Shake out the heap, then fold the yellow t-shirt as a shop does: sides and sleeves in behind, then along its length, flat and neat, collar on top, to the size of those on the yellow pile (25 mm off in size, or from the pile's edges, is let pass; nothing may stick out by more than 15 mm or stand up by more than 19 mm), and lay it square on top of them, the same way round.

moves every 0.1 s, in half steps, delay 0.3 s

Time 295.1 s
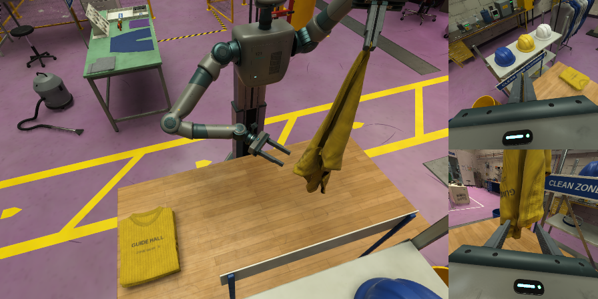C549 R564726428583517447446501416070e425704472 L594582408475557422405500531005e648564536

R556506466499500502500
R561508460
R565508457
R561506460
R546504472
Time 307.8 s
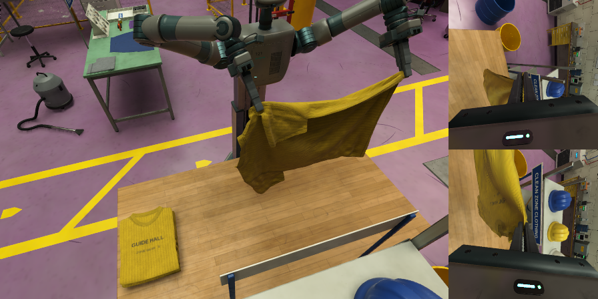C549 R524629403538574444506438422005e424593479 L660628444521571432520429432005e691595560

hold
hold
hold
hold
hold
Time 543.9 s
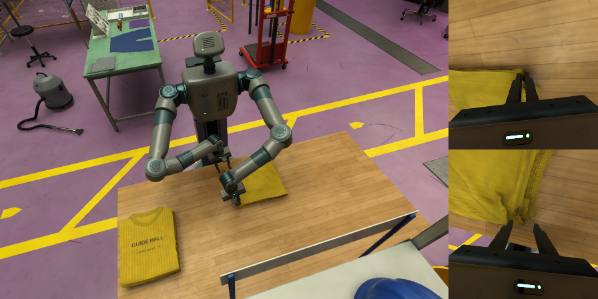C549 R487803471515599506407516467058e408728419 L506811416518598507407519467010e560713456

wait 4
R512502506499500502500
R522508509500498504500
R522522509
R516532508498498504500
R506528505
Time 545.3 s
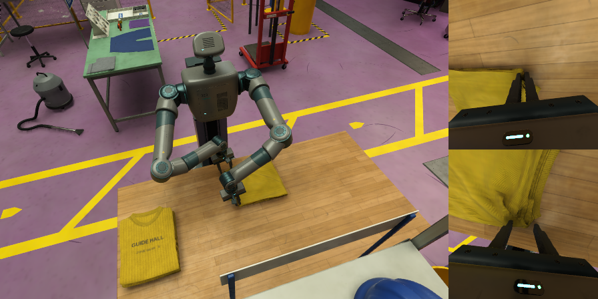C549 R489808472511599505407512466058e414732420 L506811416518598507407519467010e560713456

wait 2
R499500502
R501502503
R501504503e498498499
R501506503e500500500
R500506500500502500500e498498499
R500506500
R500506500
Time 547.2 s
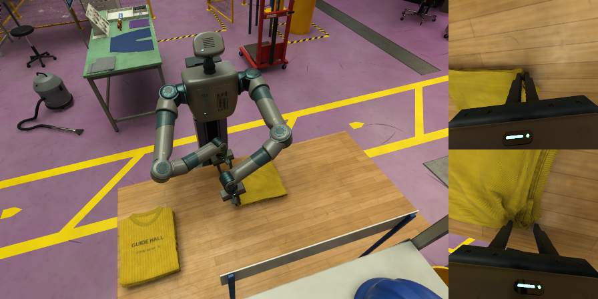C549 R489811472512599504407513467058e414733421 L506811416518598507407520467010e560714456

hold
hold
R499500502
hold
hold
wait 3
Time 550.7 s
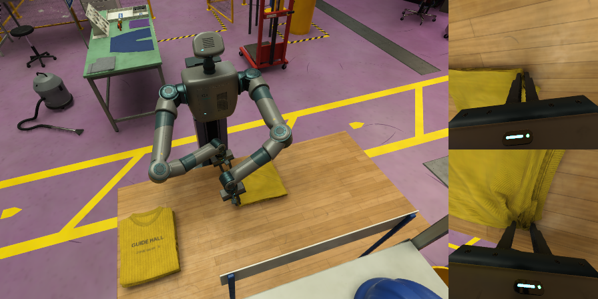C549 R492811473519598507408520467039e410736421 L506810416518598507407520467010e560713456

R511504506505500487500
R514504507506500485497
R516504508506500485500 L502500501
R512504506505500487497
hold
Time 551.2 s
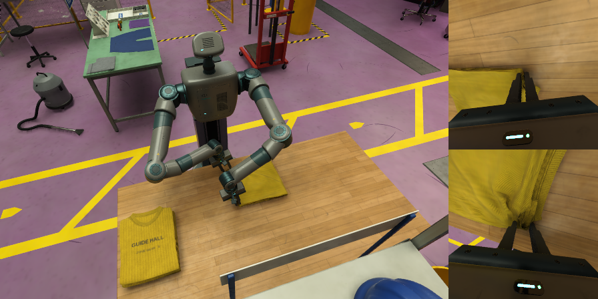C549 R492811473525596509409527467033e405737422 L506810416518598507407520467010e560713456

R508506506501500494497
hold
R504506505501502498497
hold
R504506505501502498497
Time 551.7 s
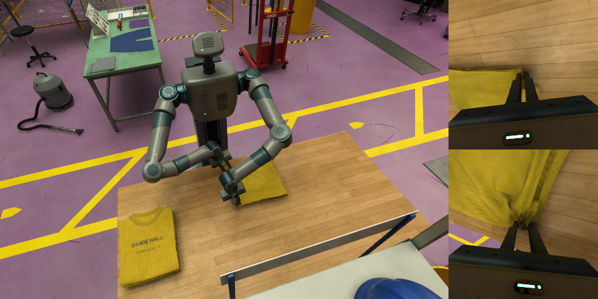C549 R493810473530595511411532467029e401738423 L506810416518598507407520467010e560713456

hold
R503504504501500498497
hold
R503504504501500498497
hold
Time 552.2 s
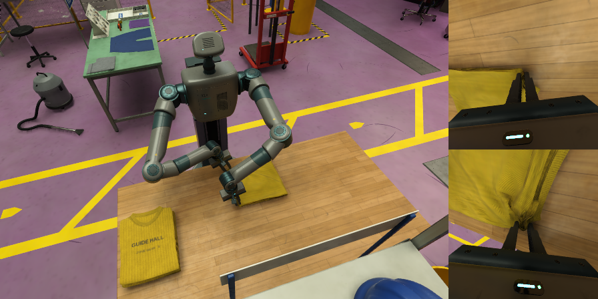C549 R494811474531594511411533468022e401739423 L506810416518598507407520467010e560713456

R501504503500500500497
Re501496498
hold
hold
hold
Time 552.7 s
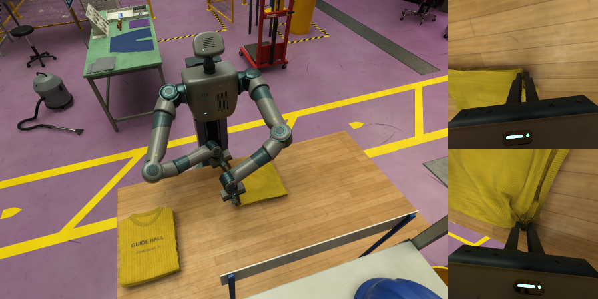C549 R494811474532594511411534468019e400739424 L506810416518598507407519467009e560713456

hold
R501504503499500502497
R503506504499500502497
R504506505500500500497
R505506503501500498497
R505506503502500496497
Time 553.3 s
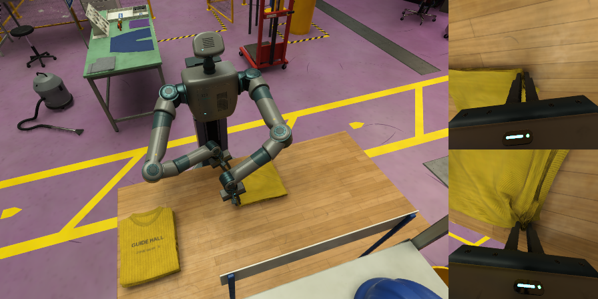C549 R494811474532594511411534468018e401738423 L506810416518598507407519467009e560713456

R507506504503502495500
R507506504502502496497
R507506504502500496500
R506506505502500496497
R506506505501500498497
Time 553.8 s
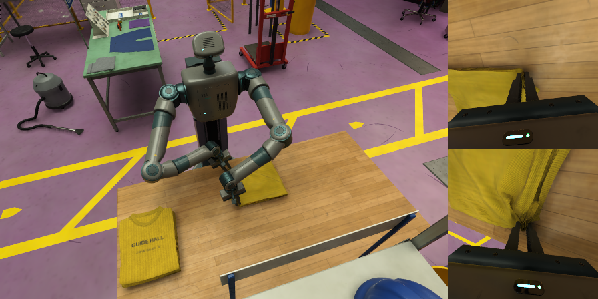C549 R494811474533594512412535468017e400739424 L506810416518598507407520467010e560713456

R506506505501500498497
R506506505500500500497
hold
R504506505500500500497
hold
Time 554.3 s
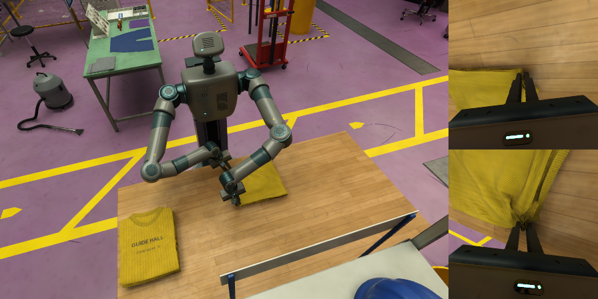C549 R494811474534593512412536469017e399739424 L506810416518598507407520467010e560713456

R503506504500500500497
R503506504500500500497
R503506504500500500497
R503506504500500500497
R503506504500500500497
R503506504500500500497
R503506504500500500496
R503504504
R501504503501500503506
hold
R501504503501500503506
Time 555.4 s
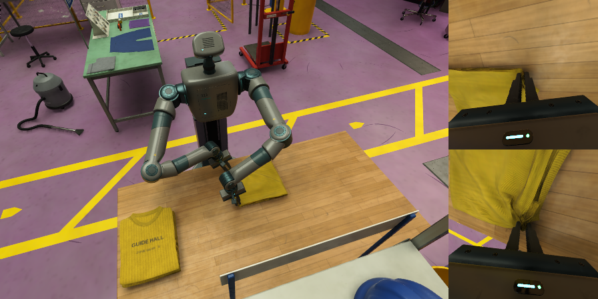C549 R495811474535593512413537468015e399740424 L506810416518598507407520467010e560713456

hold
hold
R501502503
hold
hold
R501502503499500502506
hold
hold
R501502503499500502506
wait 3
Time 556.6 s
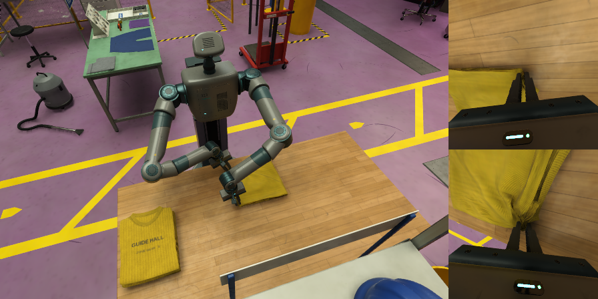C549 R495811474534593512412536469014e399740424 L506810416518598507407519467009e560713456

R502504501502500501506
hold
hold
R501502503
hold
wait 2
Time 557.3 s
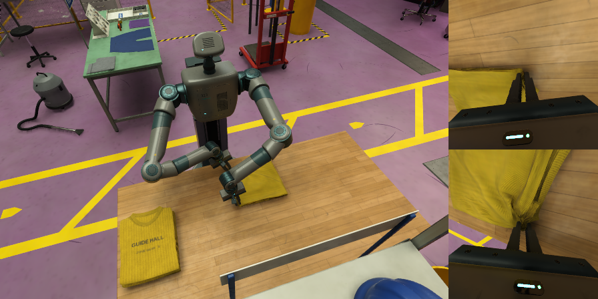C549 R495811474534593513412537469014e399739424 L506810416518598507407520467009e560713456

R501496503499500502500 L502494501501500498500
R501488503 L504484502501500494500
R502476501e511480492 L504472502503500490500
R502466501497500501506e513472489 L505462503503500486497
R502458501496500503506 L504454505505500487500
R501454503498500504506 L504450505504500488500
R501452503499500502506 L504448505503500490500
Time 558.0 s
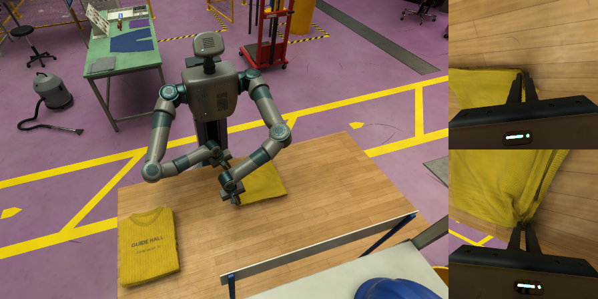C549 R495809474534593512412536469012e400739424 L507808416521597508408523468009e559712455

R503452504499500502506 L505450503502498492500
R503454504499500502500 L507450504502498492500
R503454504499500502506 L505452503502500492500
R503460504e510466489 L506458505504500493500
R501468503 L504466505503500495500
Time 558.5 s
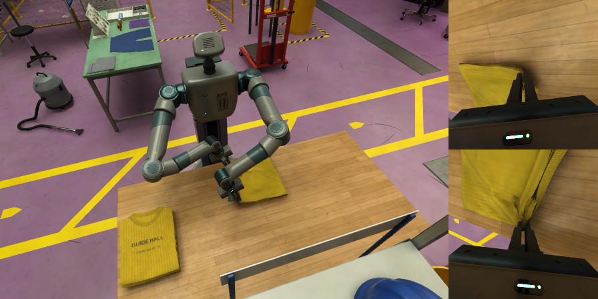C549 R495800474533594511412534468009e403733421 L507799416528595510410530468008e555706454

L503476504502500496500
hold
R501494503
hold
hold
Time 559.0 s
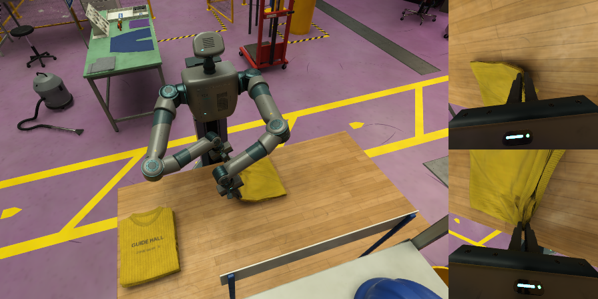C549 R496794474532594511411534468008e405727419 L508792417532594512411534468007e554702453

hold
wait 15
R503484504 L505482503
R504466505500502500500 L509464505500502500500
R509438505500504500500 L515436506500506500500
R512418506502508501500e523444487 L521416507500508500500
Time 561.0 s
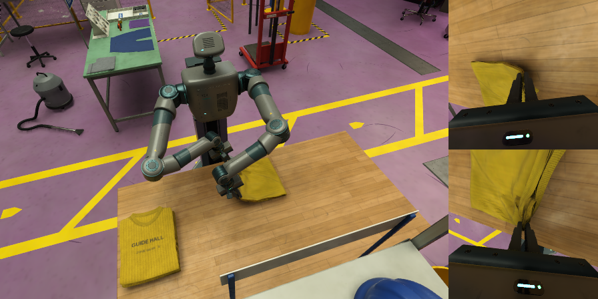C549 R496793474532594511411534468008e405727419 L508792417532594512411534468007e554701453

R514404507500508500500e528430485 L525402508500508500500
R515398506501508503500e532418485 L527396509500508500500
R515396506499506506500e541406485 L526394507498506504500
R514394503497502510500 L525394504497502510500
R514396503495500513500 L523394503495500513500
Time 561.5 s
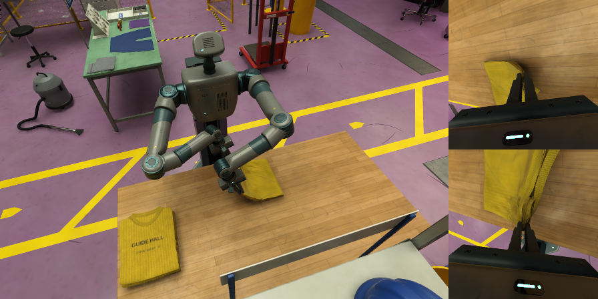C549 R497782475532594510410534471008e408719417 L511781417532594510410534471007e558694455

R514394503496498516500 L525394504495498513500
R514396503496498516500 L522394505494498515500
R513400500496498516500 L521398504497498514500
R508426502 L514424503497498510500
R505456503 L508456502
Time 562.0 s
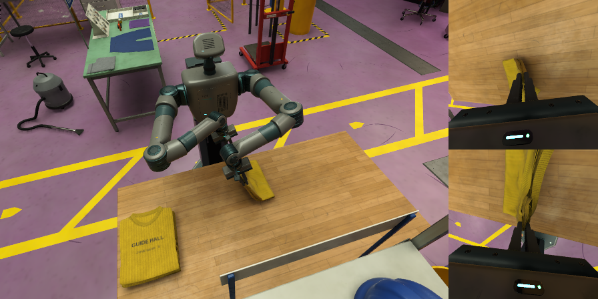C549 R500760475526596508408527472008e418700415 L516759418526596507408527472008e567682459

L502482501499500502500
hold
hold
hold
hold
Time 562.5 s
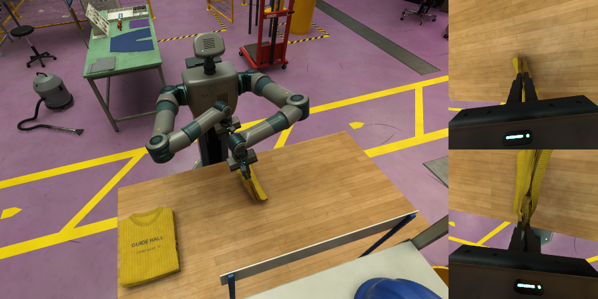C549 R502749475520598506406521471008e424688417 L518747418521598506407521471008e573675463

R497472492495492504500 L515470501497492505500
R494448481493482510500 L529444497496482512500e537474524
R491424470493476514500 L544422494493474517500
R491418466493472519500 L549416492493472519500
R491420461491470518500 L550418490493470519500
R489428456491468518500 L548426486491470518500
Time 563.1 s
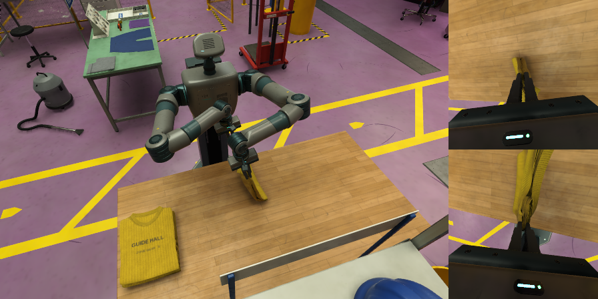C549 R501748474519598506407520469008e424685417 L519746417519598506407520470007e575674465

R487444451490468515500 L544442485490468515500
R487458443491468513500 L541458483489466512500
R487468439489468512500 L538470484490466511500
R486474436489466512500 L538474484490466511500
R488476437488466510500e492490503 L538474484490466511500
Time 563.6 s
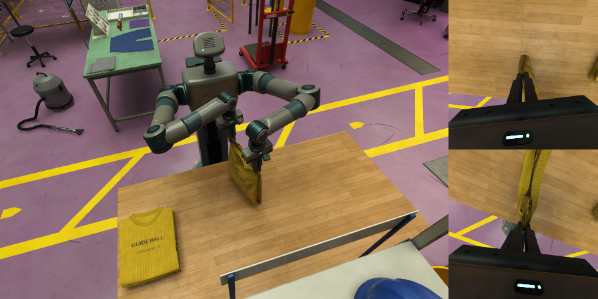C549 R500732465506600503414507449008e425674419 L529730415505600503414506450007e586668472

R488476437488466510500e486474506 L538474484490466511500
R489476435488466510500e483460511 L538474484490466511500
R487474434490466511500e483460511 L538474484490466511500
R487474434490468511500e485460512 L539474482490466511500
R489474435490468511500e485460512 L539474482490466511500
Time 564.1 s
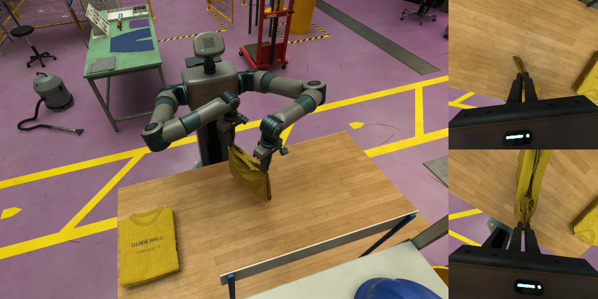C549 R498727453499600497427497431008e423671420 L537725411498600496427496431007e593667478

R492478428486466509500e487466511 L534478482489466508500
R497482424487466507500e486464513 L530482482487466507500
R501486420486466506500e485468512 L527486483487466504500
R503486416487466504500e486478509 L525488482487466504500
R503486416485466503500 L525486482487466504500
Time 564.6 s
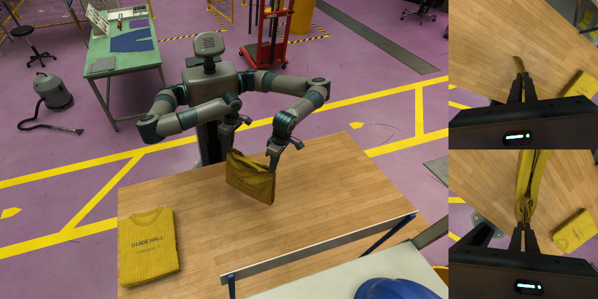C549 R496723440493599489445487418008e420663422 L545720407492599489445486417007e599667483

R504486414485466503500 L526486480487466504500
R503488416485466503500 L524486479487466504500
R504488414487466504500 L525486482487466504500
R503486416487466504500 L525486482487466504500
R504486414485466503500 L525486482487466502500
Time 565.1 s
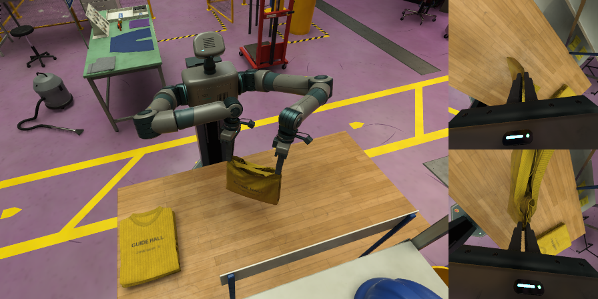C549 R497720423494598479466478409008e417659424 L550718403493597479466477409007e603666487

R506486415485466503500 L525488482486468502500
R507488413483466502500 L524488479486468502500
R511490409484466501500 L521490477484468501500
R515492406482468500506 L518492473484466501500
R519494404483468498500 L515492472482466500500
